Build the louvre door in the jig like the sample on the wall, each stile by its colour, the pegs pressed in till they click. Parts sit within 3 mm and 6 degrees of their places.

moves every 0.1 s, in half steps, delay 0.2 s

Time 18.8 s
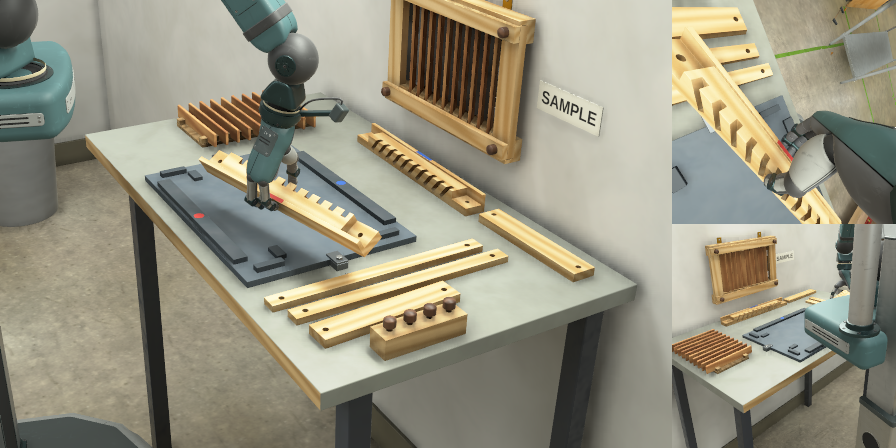C527 R481667600518583552437551441037t515521624i521572625m504572625e428543608

R500498502
hold
hold
hold
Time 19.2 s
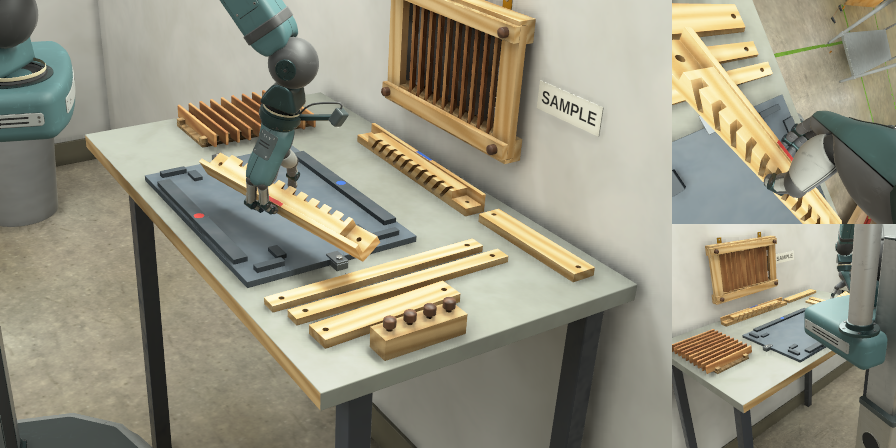C527 R481668600518583552436551442037t515521624i521572625m504572625e429543608

hold
B502500505
B509500518
B518501537
R503500505 B526501553
B530502562
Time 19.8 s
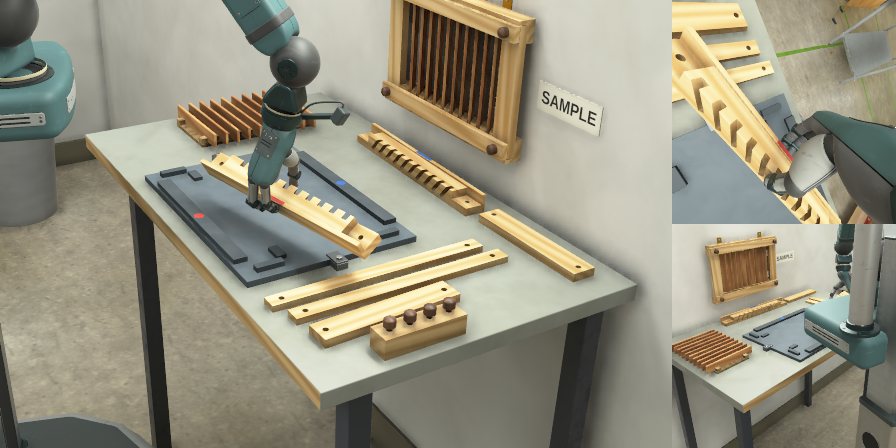C527 R483668604517583553438551440037t515521624i521572625m504572625e433543612

R499498504500498500500 B531502564
B528502558
R500498500500500500500 B521501543
B512500525
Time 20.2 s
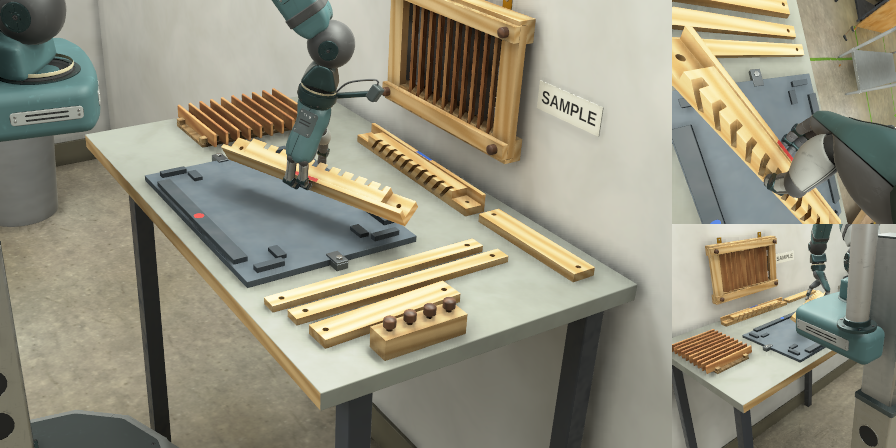C527 R494668628508583555448551431037t515521624i521572625m504572625e442543626

R497498493 B501500510
B489500508
R497498493 B476500515
B463499525
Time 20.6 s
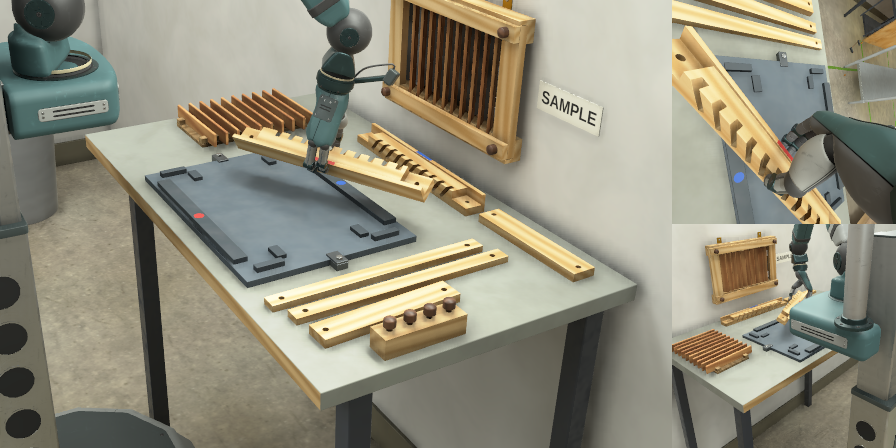C527 R499668642503583555454550427037t515521624i521572625m504572625e447544635

R496496499 B452499532
B443498538
B437498542
B432497545
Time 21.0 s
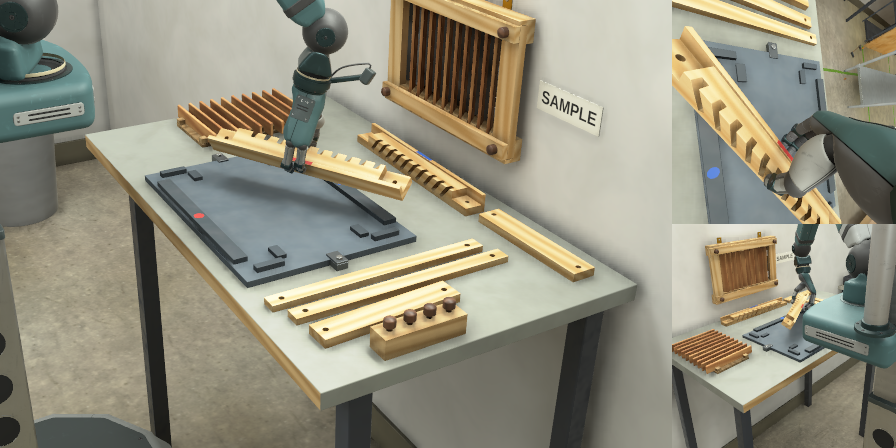C527 R486668642500583555459550424037t515521624i521572625m504572625e435544633

R498498500 B431497544
B432497544
B436498540
B443498537
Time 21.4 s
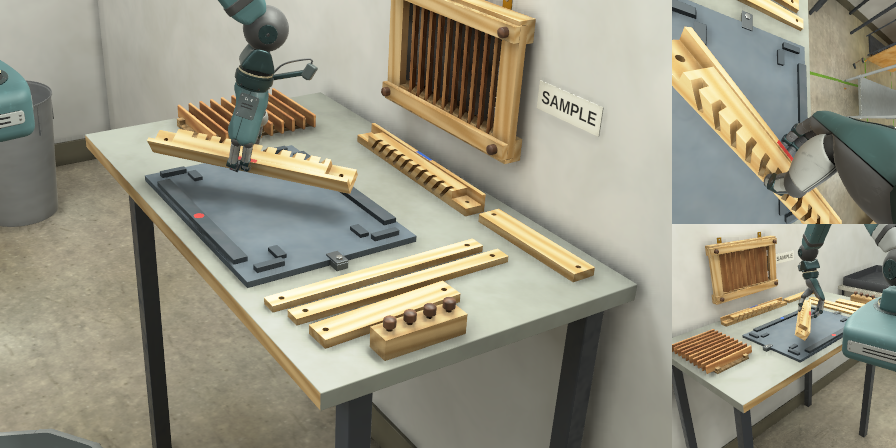C527 R461668642493583555469551420037t515521624i521572625m504572625e411543627

R502500498t503521495 B451498532
B461499526
B473499516
R504500499 B487500508
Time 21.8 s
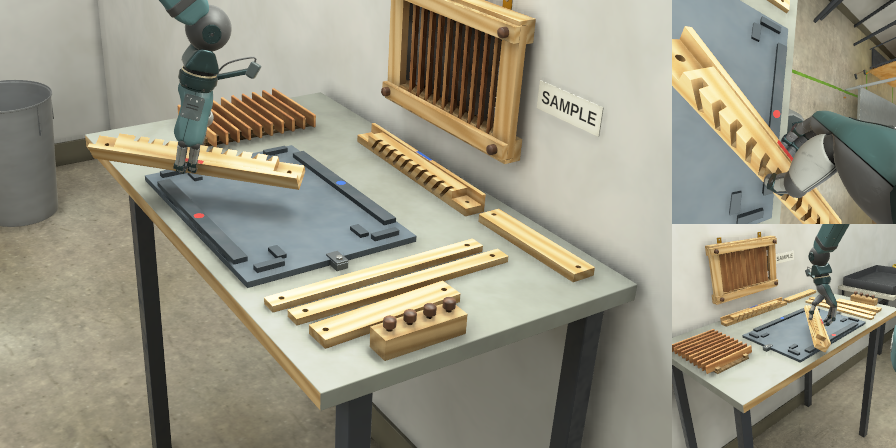C527 R438668639487583554478551417037t515521624i521572625m504572625e390543619

hold
hold
hold
hold
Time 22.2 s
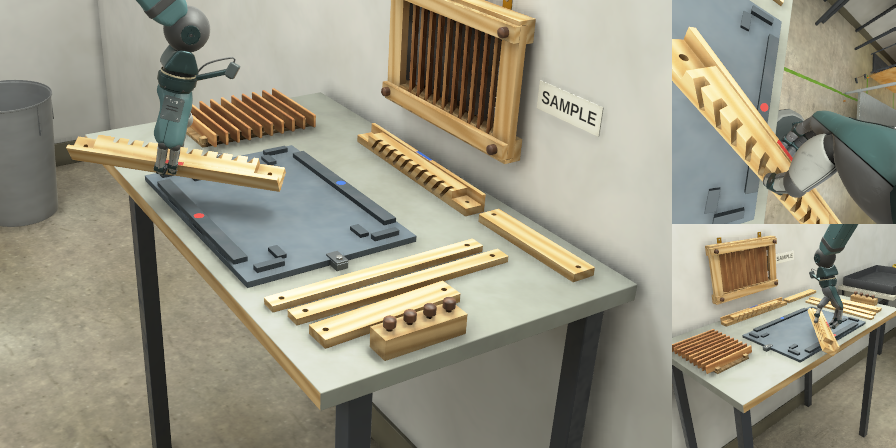C527 R432668638486583554480551416037t516521624i521572625m504572625e384544615

hold
Rt500521495
hold
hold
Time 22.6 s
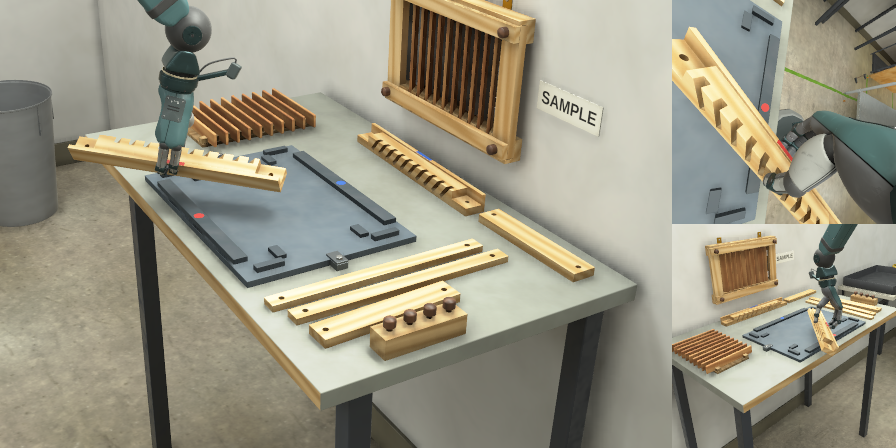C527 R432668638486583554480551416037t516521624i521572625m504572625e385544615

R512504490495518505500
R526508480488534510500
R535512476486542512500
R533512475484542511500
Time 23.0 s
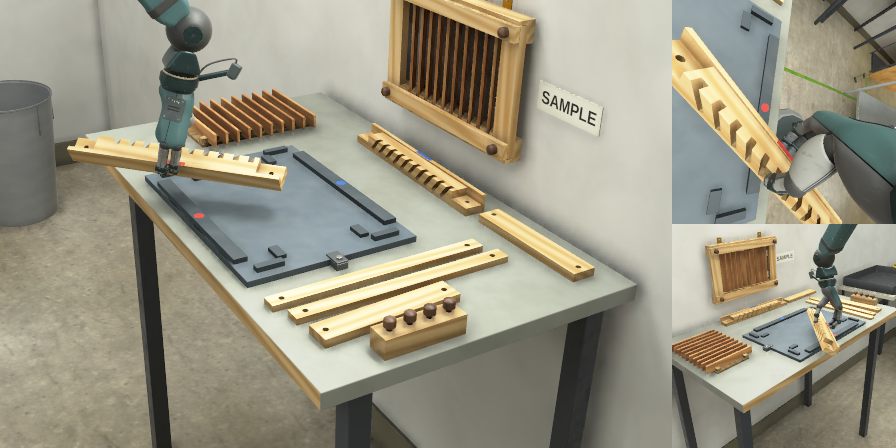C527 R433668637487584553476549416037t515521624i521572625m504572625e385544615

R533512477481542513500
R533512477481542513500
R535512478480542511500
R533512477480542511500
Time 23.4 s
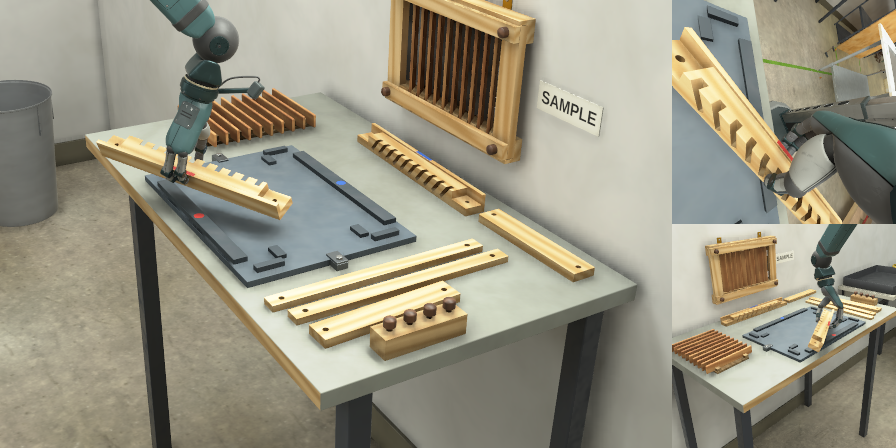C527 R440671632494589546448536423037t515521624i521572625m504572625e392552615

R532510479480538511500
R530510481482532511500
R525508484484526507500
R516506489489520504500
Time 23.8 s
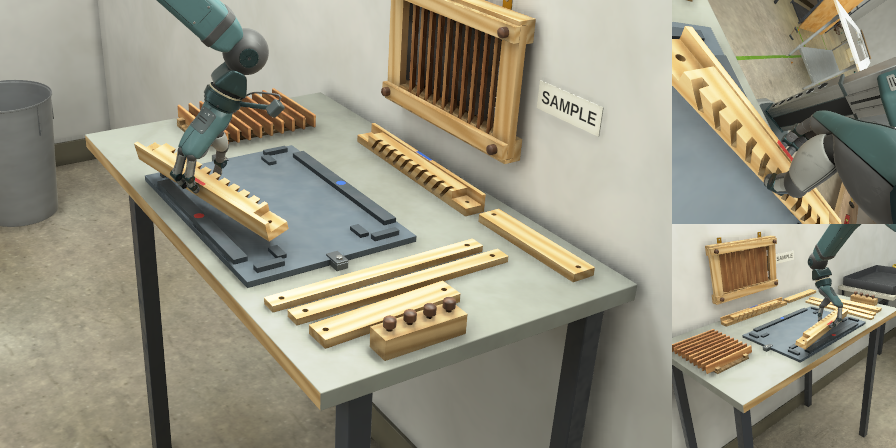C527 R447674627498594533425521437037t515521624i521572625m504572625e399563614

R507502493493510503500
hold
R500498500500500500500
hold
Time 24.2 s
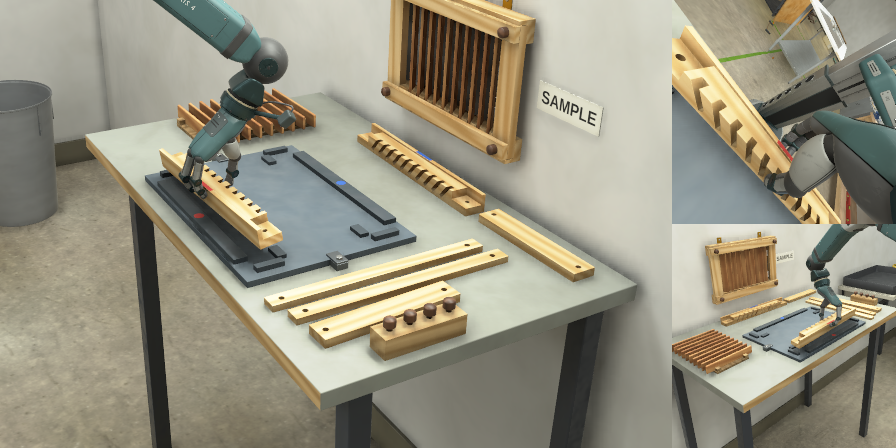C527 R451675624498597525416513447037t515521624i521572625m504572625e402570613

hold
hold
hold
hold
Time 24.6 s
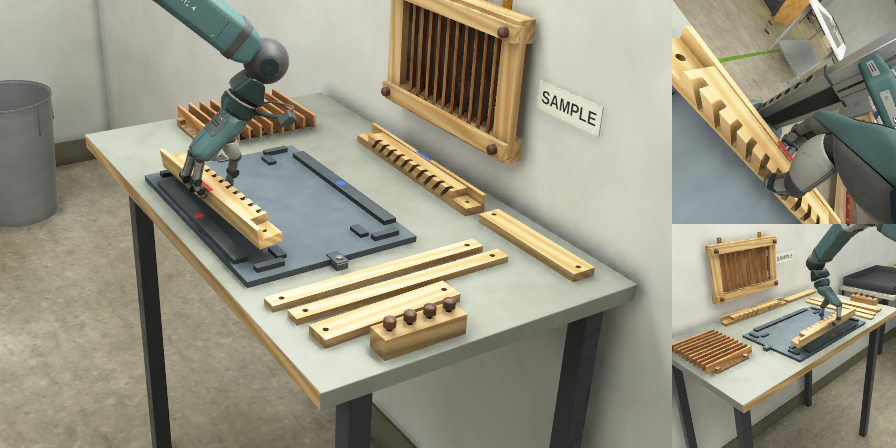C527 R451675624498597525416512447037t515521624i521572625m504572625e402570613

R500508500498504500500
R500518502496506499500
R500526502
R500524500498502500500
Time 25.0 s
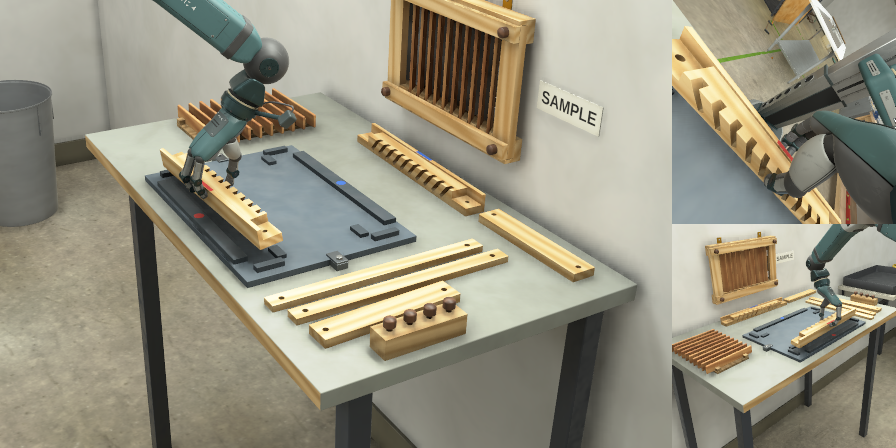C527 R451676624499597525416512448037t515521624i521572625m504572625e402570613

R500516498
R503506496
R503500494
R503500494502500500500
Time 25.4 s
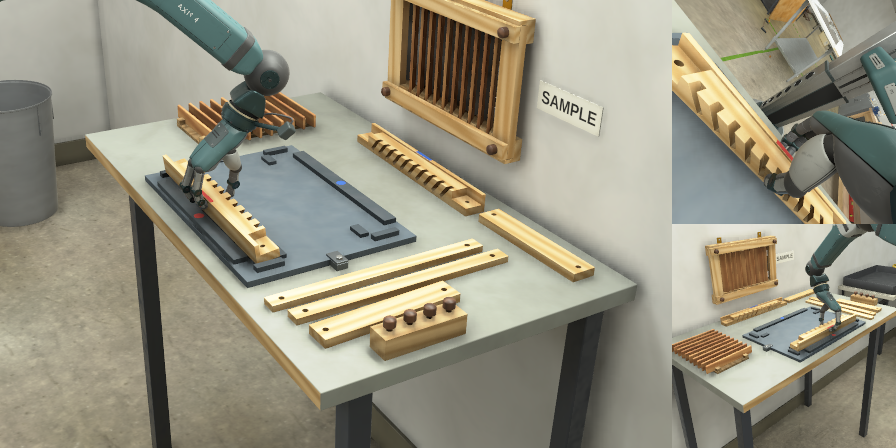C527 R451681624499597523415511449036t515521624i521572625m504572625e403573614

R501502496
R500504500
R496502499t503521495i500486496m501492497
R494500499
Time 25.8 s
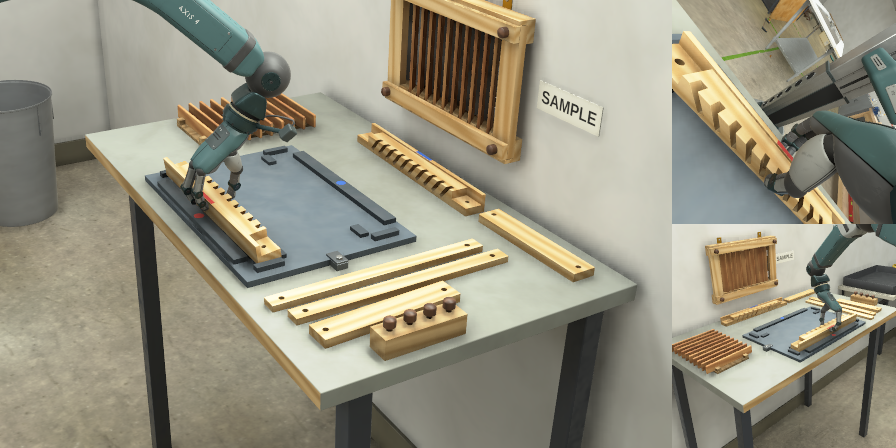C527 R451681623499597524415512449037t514521624i521572625m504572625e404574613

R492498497
R494500497
R498502500499500508500
R502506500495500517500
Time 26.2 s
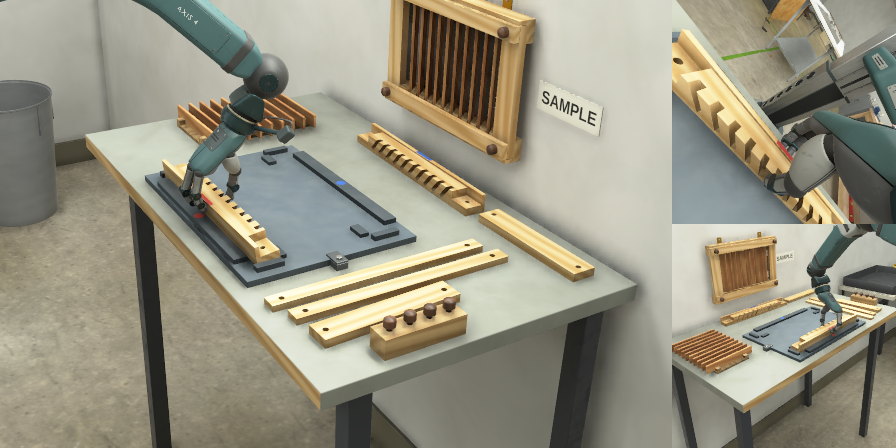C527 R450682623499597524415512449036t515520624i521571625m504572625e403573613

R504506503495500517500
R504506501498500512500
R502504500499500508500
R502502500499500506500
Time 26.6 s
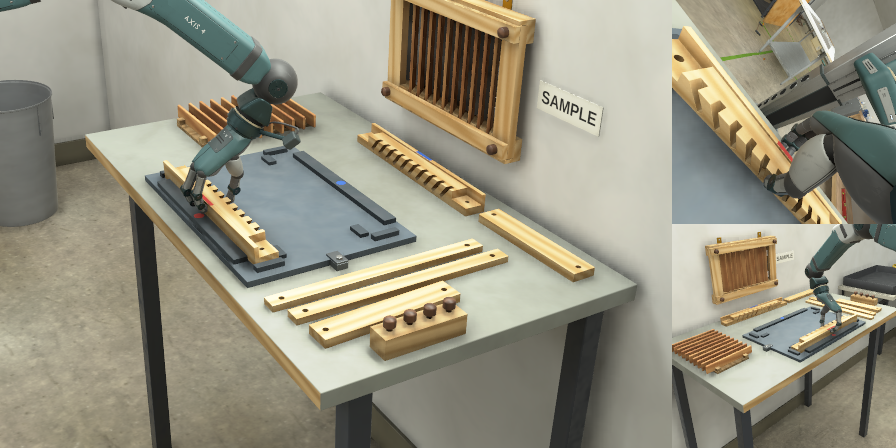C527 R451682623492597522414504449036t515519624i521571625m504571625e405580613

hold
hold
R500502500t503517497i500491498m500495499
Rt501506499i500497499m500498499
